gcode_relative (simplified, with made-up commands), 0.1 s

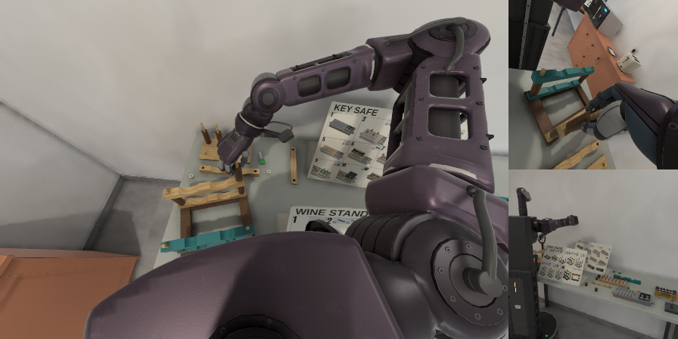R 329 -20 247, 1 0 -100, -39 92 0, 17, tips 14 24 104, 20 53 105, 5 53 105, -8 36 47, -18 35 43. Base. Camera 112 -17 647, 44 -10 -89, -23 -97 0

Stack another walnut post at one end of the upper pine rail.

G91 G1 X0.1 Y0.0 Z-2.9 A0.0 B0.0 C0.0 S2.0
